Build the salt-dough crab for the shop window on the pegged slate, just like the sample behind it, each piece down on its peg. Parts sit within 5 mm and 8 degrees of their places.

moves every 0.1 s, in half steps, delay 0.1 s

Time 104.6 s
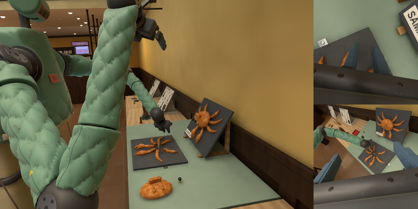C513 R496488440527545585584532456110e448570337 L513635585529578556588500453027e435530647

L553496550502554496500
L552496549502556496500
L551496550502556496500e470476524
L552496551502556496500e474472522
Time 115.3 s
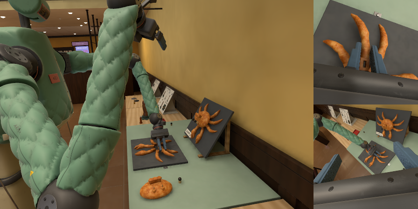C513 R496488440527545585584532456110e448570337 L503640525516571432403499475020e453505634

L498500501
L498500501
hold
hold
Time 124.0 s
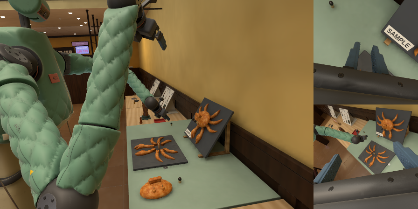C513 R496488440527545585584532456110e448570337 L516614596550571550565507424025e420517659

L512512387501508502500
L509514383500510503500e586528431
L505514383498510501500e582524429
L502510383500508500500
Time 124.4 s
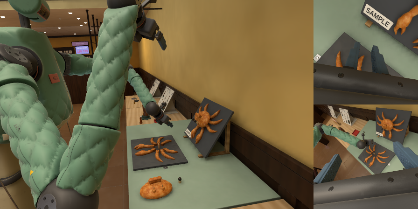C513 R496488440527545585584532456110e448570337 L519618568553572546559508420025e437523646

L497510379500508500500
L493510377500510500500
L487508379499510498500
L483506381497508500500e561530417
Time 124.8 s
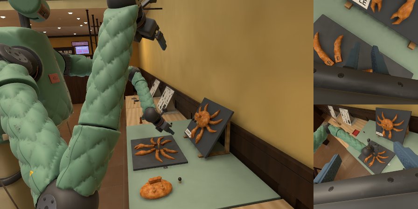C513 R496488440527545585584532456110e448570337 L519621542555572542554508416025e452529631

L479506382497508500500e558526413
L477504386498508501500
L473502387497508500500
L469500389499508498500
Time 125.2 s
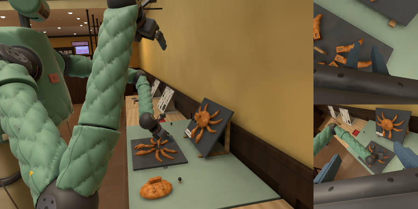C513 R496488440527545585584532456110e448569337 L514622517558572538549507413025e464535614

L466500391499508498500e540528412
L466498399497508500500e535522415
L463496401497508500500
L461494405497508500500
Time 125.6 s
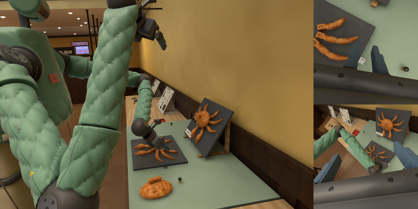C513 R496488440527545585584532456110e449569337 L508623494560572534544506410025e472541596

L461492412497506500500
L461490415497506500500
L461492422497506500500e517514428
L463490428497506500500
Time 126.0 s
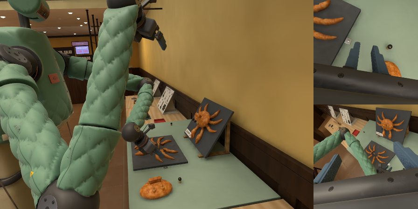C513 R496488440527545585584532456110e449569338 L501622476562573530540504408025e476546580

L465490434497504500500
L464490440497504500500
L466490446497504500500
L468490452497504500500
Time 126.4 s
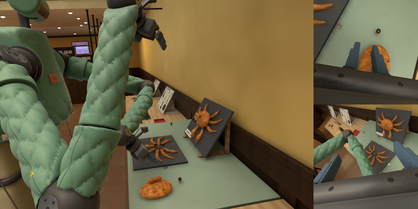C513 R496488440527545585584532456110e449569338 L492620460563573526536502407025e478549567

L471490457499504498500
L474490464499504498500
L478492469
L481492474497502500500
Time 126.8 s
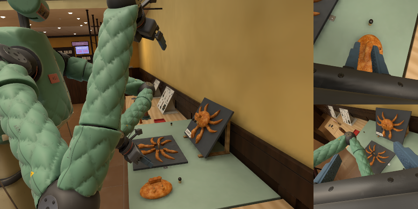C513 R496488440527545585584532456110e449569338 L487619452564573524534501406025e479551558

L486494483
L487494489
hold
L496496498
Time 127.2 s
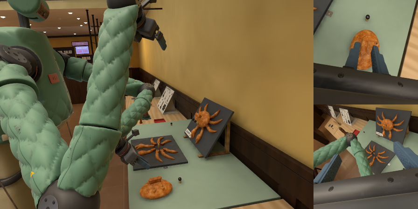C513 R496488440527545585584532456110e449569338 L484618447564573523533500406025e479552554

hold
hold
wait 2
L498498504
L497498507
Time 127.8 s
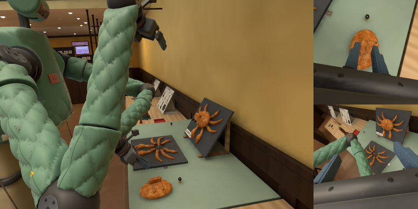C513 R496488440527545585584532456110e449569338 L484618447564573523533500406025e479552553

hold
hold
hold
L504506502500500500505
L512516506
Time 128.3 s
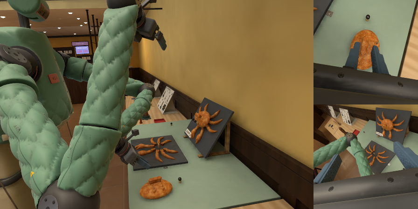C513 R496488440527545585584532456110e449569338 L484618447564573523533500406025e479552554

L521530509
L529542509499502498500
L529554509
L523560508500502500500e493516497
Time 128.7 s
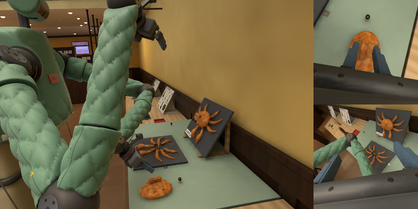C513 R496488440527545585584532456110e449569338 L489624448565573523533500406030e478554555

L512552506e494516495
L502540503e494516492
L497526500
L498512501
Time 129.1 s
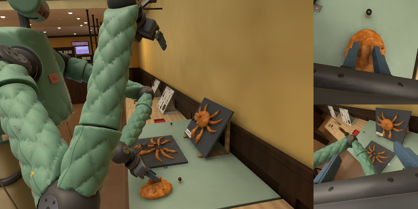C513 R496488440527545585584532456110e449569338 L493636449565573522532500405030e477557555

L497504502
hold
hold
hold
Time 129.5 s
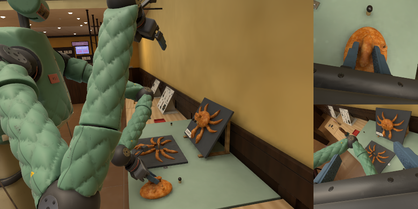C513 R496488440527545585584532456110e449569338 L492638449565573522532500405030e476558555

L498496501500500500497
hold
hold
L497498502499500498497
hold
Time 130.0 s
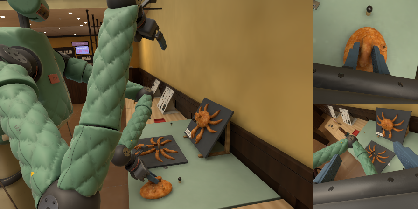C513 R496488440527545585584532456110e449569338 L493638449565573522532500405027e476558555

L497498502500500500497
hold
L498498501500500500497
hold
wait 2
